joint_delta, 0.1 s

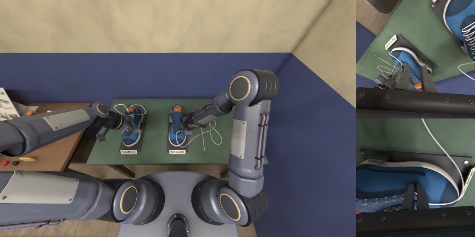R joints -21 48 -5 115 -69 8 -13, 451 -30 110, 29 23 -93, -95 -7 -31, 5. L joints -3 0 -14 128 9 38 -68, 360 211 272, 25 -38 -89, 75 65 -6, 20. Torso joints 579. Base. Head 0 54. Camera 45 1 803, 59 0 -81, 0 -100 0

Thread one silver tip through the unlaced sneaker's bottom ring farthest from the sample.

R500502502498501499500495 L500500500500500501500500
